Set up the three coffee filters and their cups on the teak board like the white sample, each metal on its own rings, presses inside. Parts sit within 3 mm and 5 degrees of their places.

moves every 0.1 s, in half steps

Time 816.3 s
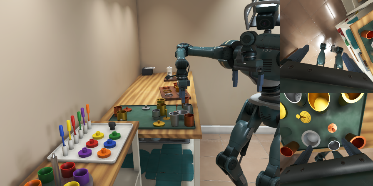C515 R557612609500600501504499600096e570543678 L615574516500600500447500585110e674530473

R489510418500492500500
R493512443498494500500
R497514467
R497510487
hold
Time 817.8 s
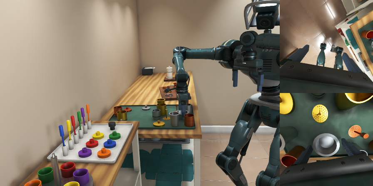C515 R554628593500600500499500600096e563548663 L615574516500600500447500585110e674530473

hold
R500500500500498500482
hold
hold
hold
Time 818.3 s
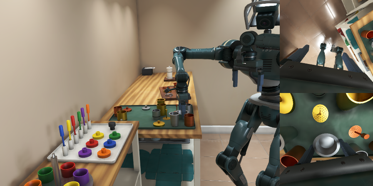C515 R554628593499600500498500600079e563548663 L615574516500600500447500585110e674530473

hold
hold
R500486500500502500494
R500470500
R501448504
R503432515
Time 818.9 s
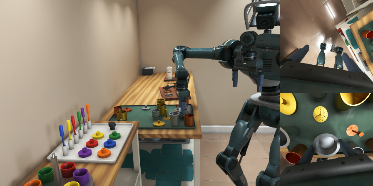C515 R554624593499600500499500600079e564546665 L615574516500600500447500585110e674530473

R504426540
R507432563500502500500
R509452586502506500500
R510476598502506498500
R511490604500506498500
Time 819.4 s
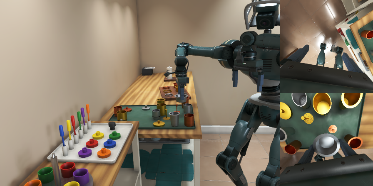C515 R556608612499600500502500600079e574544684 L615574516500600500447500585110e674530473

R511498604500506500500
R511500604502506500500
R511500604502504500500
R511500604502506500500
R510500606502506500500e591540554
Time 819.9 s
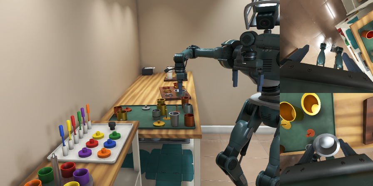C515 R559607640499600500507500600079e595552706 L615574516500600500447500585110e674530473

R510500606500506498500e594544548
R511500602500506498500e587542535
R511502604502506500500
R513504605502506500500
R510508606502506500500
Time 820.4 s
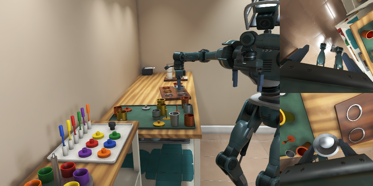C515 R562608669500600500513500599079e620562716 L615574516500600500447500585110e674530473

R510512600500504500500e568520508
R510518590500504500500e556518504
R507522573502504500500e539514500
R504526548e526502501
R501524523e512500501
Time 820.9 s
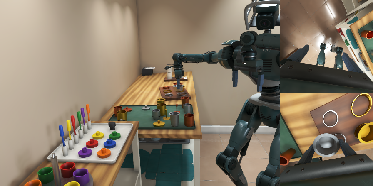C515 R564613690500600500516500599079e634566717 L615574516500600500447500585110e674530473

R500514508
R500504502500502500500
hold
hold
R507500506
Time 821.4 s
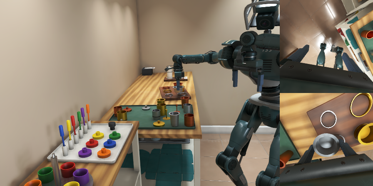C515 R564615692500600500517500599079e634566717 L615574516500600500447500585110e674530473

R516500513
R526504524
R532510531500498500500e544508497
R532518533e544512495
R529524527
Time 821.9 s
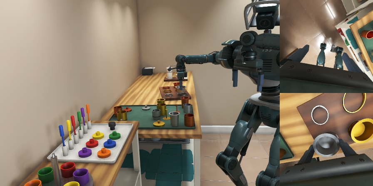C515 R571617698500600500516500599079e643567716 L615574516500600500447500585110e674530473

R515526515
R505524505
R500520500
R500516500
R500508500
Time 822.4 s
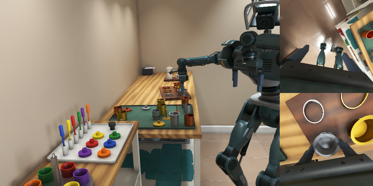C515 R573623700500600500516500599079e646568716 L615574516500600500447500585110e674530473

hold
hold
R500500500498500500510
hold
R500500500500500500500
